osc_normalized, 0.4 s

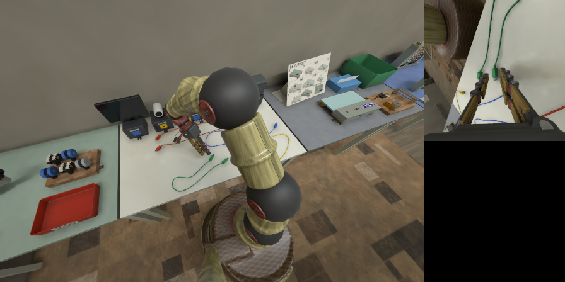R 415 130 67, -40 -39 -83, 59 58 -56, 30. Base. Camera 45 178 744, 53 -12 -84, -22 -98 0

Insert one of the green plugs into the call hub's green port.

[-0.049, -0.041, -0.113, 0.000, 0.000, 0.000, 0.71, 0.000, 0.000, 0.000]
